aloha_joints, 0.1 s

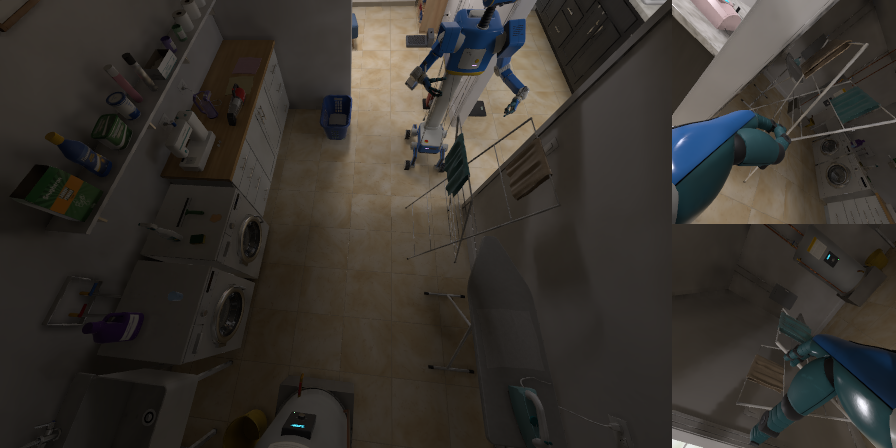R joints 14 31 25 116 86 -61 73, 553 -264 1301, 23 96 15, 96 -20 -21, 96, tips 15 -12 123, 21 106 124, 4 106 125. L joints -28 23 23 112 104 -60 27, 387 310 1008, 26 -96 -3, -90 -26 34, 0, tips 33 -78 95, 28 -107 124, 5 -40 64. Torso joints 730. Base. Camera 2053 -738 2363, -38 -10 -92, -13 99 -5
[-0.484, 0.395, 0.403, 1.952, 1.809, -1.049, 0.473, 0.00, 0.033, -0.078, 0.095, 0.028, -0.107, 0.124, 0.005, -0.040, 0.064, 0.239, 0.543, 0.436, 2.031, 1.497, -1.073, 1.276, 1.00, 0.015, -0.012, 0.123, 0.021, 0.106, 0.124, 0.004, 0.106, 0.125, 0.730, 0.000, 0.000, 0.000]

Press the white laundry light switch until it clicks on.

[-0.453, 0.484, 0.390, 2.020, 1.654, -0.983, 0.568, 0.00, 0.033, -0.078, 0.095, 0.029, -0.110, 0.122, 0.005, -0.040, 0.065, 0.239, 0.543, 0.436, 2.031, 1.497, -1.073, 1.276, 1.00, 0.015, -0.012, 0.123, 0.021, 0.106, 0.124, 0.004, 0.106, 0.125, 0.730, 0.000, 0.000, 0.000]
